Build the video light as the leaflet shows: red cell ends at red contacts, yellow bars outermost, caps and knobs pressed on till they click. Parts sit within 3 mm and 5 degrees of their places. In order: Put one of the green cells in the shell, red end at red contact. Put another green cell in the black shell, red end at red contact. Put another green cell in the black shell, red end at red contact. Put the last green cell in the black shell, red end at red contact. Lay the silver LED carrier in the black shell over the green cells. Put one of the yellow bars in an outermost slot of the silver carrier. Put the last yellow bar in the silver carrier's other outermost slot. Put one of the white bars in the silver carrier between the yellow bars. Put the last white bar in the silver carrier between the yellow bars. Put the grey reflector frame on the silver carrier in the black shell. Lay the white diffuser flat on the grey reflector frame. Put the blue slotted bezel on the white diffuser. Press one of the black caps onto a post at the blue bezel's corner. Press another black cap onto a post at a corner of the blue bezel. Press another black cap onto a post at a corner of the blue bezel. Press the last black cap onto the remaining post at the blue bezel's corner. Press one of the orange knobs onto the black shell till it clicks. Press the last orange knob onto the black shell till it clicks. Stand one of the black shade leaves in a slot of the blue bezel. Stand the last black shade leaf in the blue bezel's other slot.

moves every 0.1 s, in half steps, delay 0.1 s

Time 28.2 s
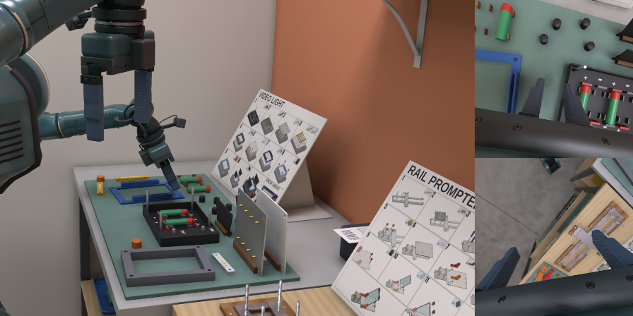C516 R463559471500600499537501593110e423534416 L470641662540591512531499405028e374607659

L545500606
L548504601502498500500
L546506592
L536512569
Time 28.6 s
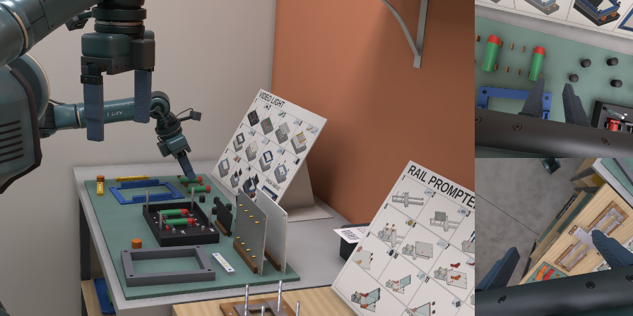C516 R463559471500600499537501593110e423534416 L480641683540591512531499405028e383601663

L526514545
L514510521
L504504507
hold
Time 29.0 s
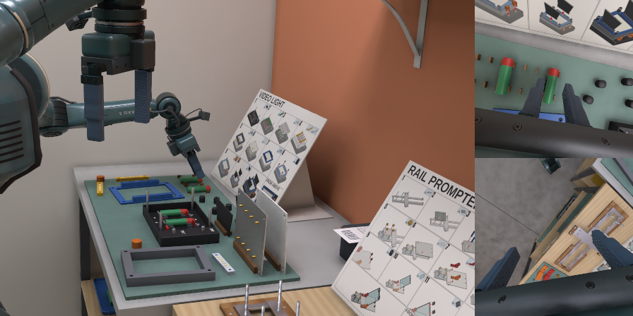C516 R463559471500600499537501593110e423534416 L484643692540591513531499405028e390600663

hold
L500516498
L498534499e499520490
L498542500
L500538500
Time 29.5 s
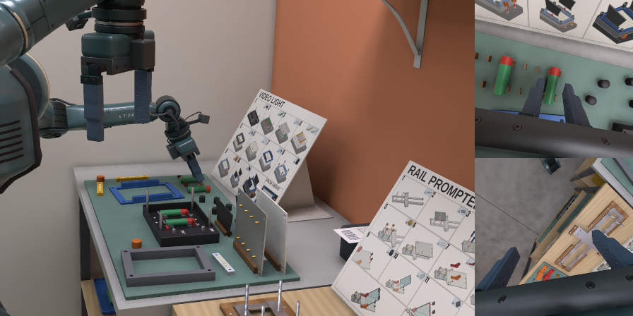C516 R463559471500600499537501593110e423534416 L484647691540591513531499405028e390602662

L500532500
L500526498500500500472
L500516500
hold
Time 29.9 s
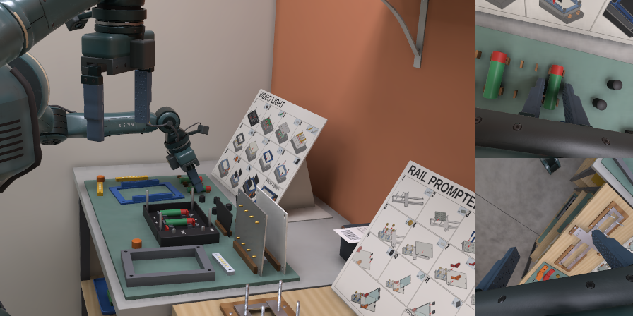C516 R463559471500600499537501593110e423534416 L484653691540591513531499405024e390605661

hold
L500498500
L498486500500504502500
L497470497503510503500
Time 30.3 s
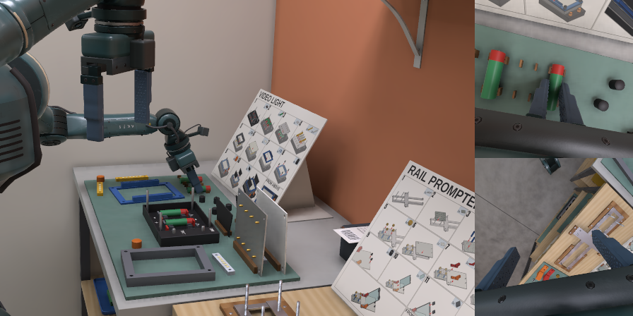C516 R463559471500600499537501593110e423534416 L484654691540591513531499405016e390605661

L492460484509526510500
L483460467513544517500
L475466451514556523500
L468472440514560523500
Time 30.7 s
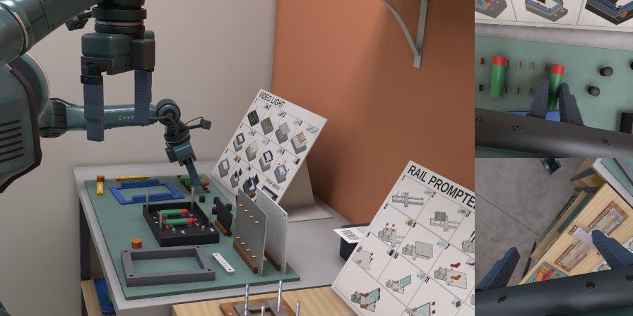C516 R463559471500600499537501593110e423534416 L482647688536593511514506401016e389599663

L466476432514562523500e489466513
L467480428512564522500e494474510
L471484425508564523500
L471488427505564521500
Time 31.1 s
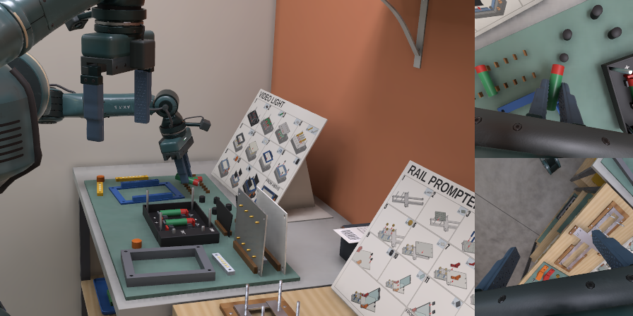C516 R463559471500600499537501593110e423534416 L476642675525597507468515406016e387592666

L476488428505564521500
L477492427503564520500
L482492430501564518500
L485496432499564519500
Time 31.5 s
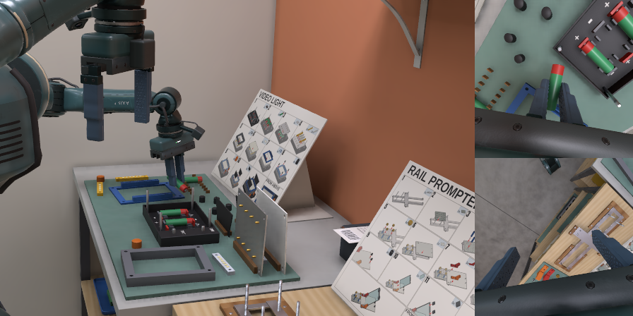C516 R463559471500600499537501593110e423534416 L470639659512599503428511432016e389589667

L489496433496564517500
L492498436496566517500
L497498439494566516500
L499500440491564515500e546514486
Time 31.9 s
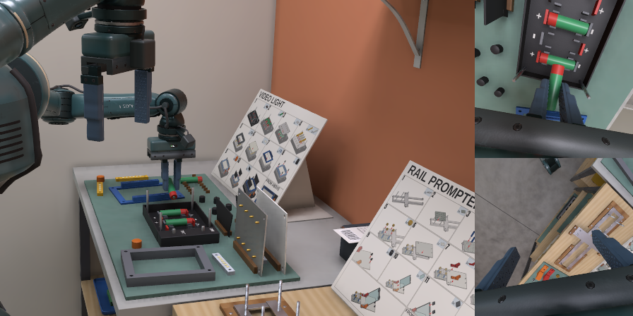C516 R463559471500600499537501593110e423534416 L468639644498600499402498479016e398595664

L504502443487564516500e547498490
L507504447487564514500e549492490
L512504450485564514500e551488489
L515506453483564513500e552494485
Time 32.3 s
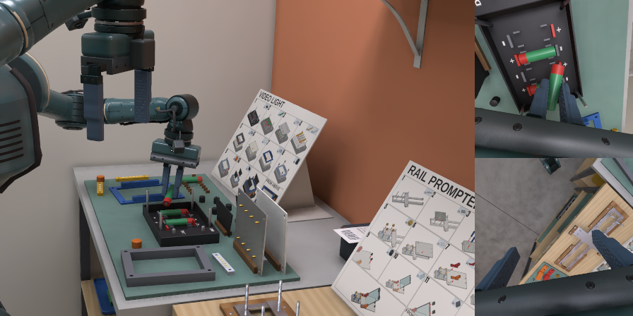C516 R463559472500600499537501593110e423534416 L469639633487599495403488520016e406595663

L518508458480562511500e551492483
L519512460478562512500e551494481
L520512466478562510500e550492479
L521516468476562510500e550492477
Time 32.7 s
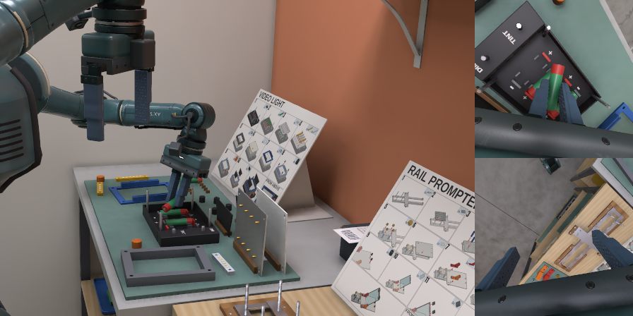C516 R463559472500600499537501593110e423534416 L472641624475596490423486563016e417593659

L520518474475558508500e544494477
L517522479477552506500e537504476
L511520487481540505500e524508482
L503518495486528503500e516502490
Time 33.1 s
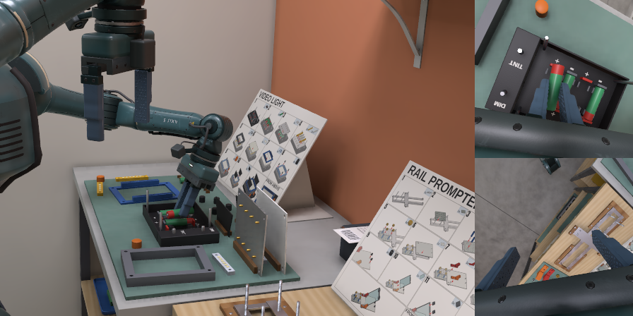C516 R463559471500600499537501593110e423534416 L476644618464592487457496590016e426593654

L500510500492514502500e507496496
L500502500
hold
hold
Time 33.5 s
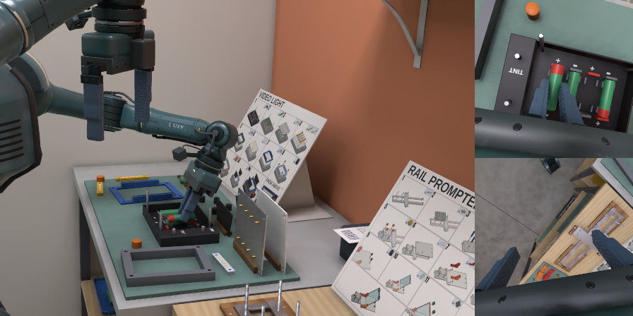C516 R463559472500600499537501593110e423534416 L477647618460591486469501595016e428593653

L502510501502500500500
L505518503502502501500
L504522501
L502520500
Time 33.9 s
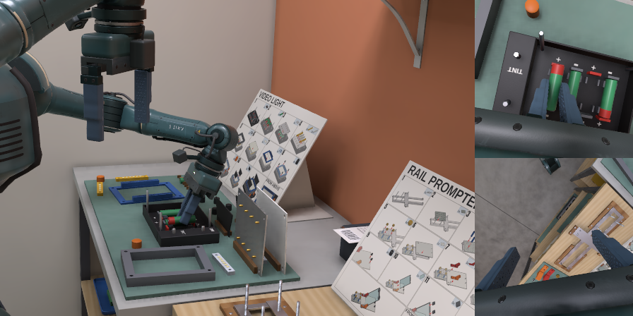C516 R463559471500600499537501593110e423534416 L477649618460591487469500595016e429593652

L500520500
L500516500
L500510500
hold
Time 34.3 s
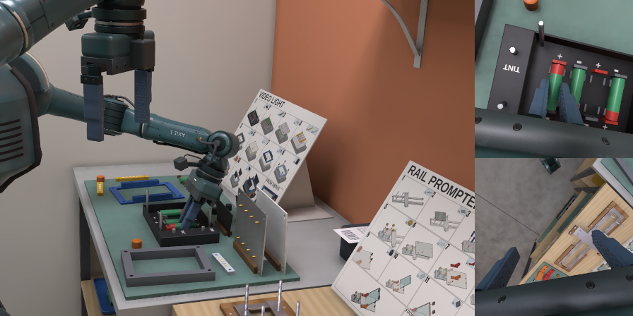C516 R463559471500600499537501593110e423534416 L477653618460591487470500595016e429595651

hold
L500502500500500500510
L500502500500500500505
hold
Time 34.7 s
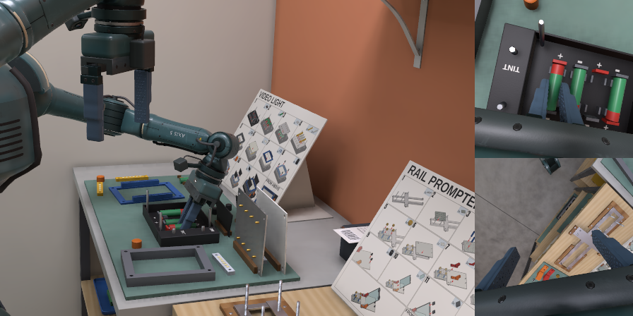C516 R463559471500600499537501593110e423534416 L477653618460591487470500595016e429595651

hold
L500490500
L500474500
L499468504506488499500
